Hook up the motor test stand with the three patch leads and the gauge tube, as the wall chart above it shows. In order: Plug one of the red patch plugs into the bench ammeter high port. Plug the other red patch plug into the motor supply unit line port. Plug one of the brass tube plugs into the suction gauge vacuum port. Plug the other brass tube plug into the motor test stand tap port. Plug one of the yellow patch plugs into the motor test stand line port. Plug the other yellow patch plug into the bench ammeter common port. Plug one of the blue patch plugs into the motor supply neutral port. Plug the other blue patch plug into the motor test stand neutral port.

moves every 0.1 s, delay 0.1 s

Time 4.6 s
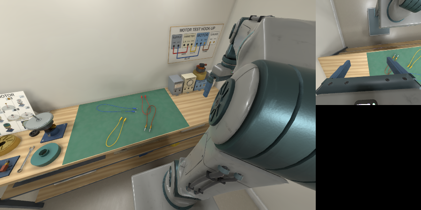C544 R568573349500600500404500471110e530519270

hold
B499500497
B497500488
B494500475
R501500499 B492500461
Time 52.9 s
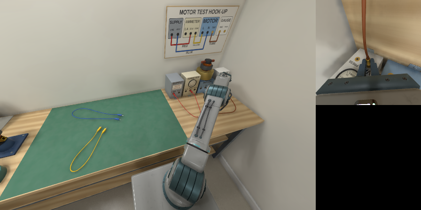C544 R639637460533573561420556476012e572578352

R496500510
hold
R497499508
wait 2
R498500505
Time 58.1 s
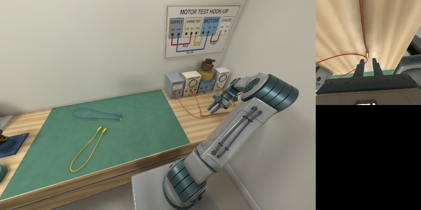C544 R592636380451586488523500403024e583548316

hold
hold
R498504500500501500500
R495510500
R489520500500502500500
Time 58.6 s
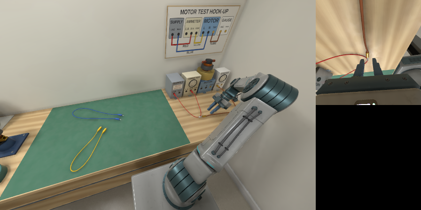C544 R592637380451586489522500402024e583548316

R486526500500503500500
R487526499500503500500
R492520500
R495512500
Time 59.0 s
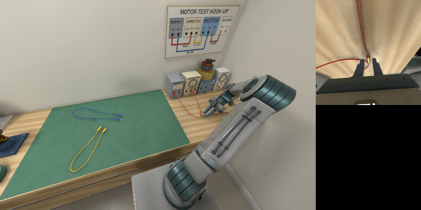C544 R587646379451586490519500402024e584549317

R498507500
hold
hold
R499503500500500500476
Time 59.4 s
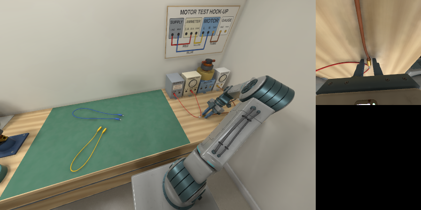C544 R586649380451587491518500402024e585550318

hold
hold
hold
hold
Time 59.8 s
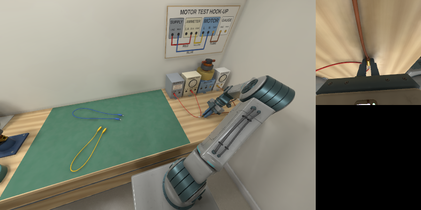C544 R586649380451587491518500402012e584550317

hold
R499497499
R499489500500501500500
R501474502500502500500
R504463507501505500500
R512462519503514500500
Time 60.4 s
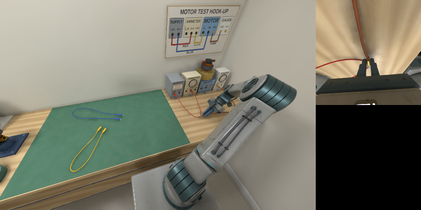C544 R586644380451587492517500401012e583548316

R519468530505523501500
R525480538506528500500
R527490540506530499500
R528496541506530498500
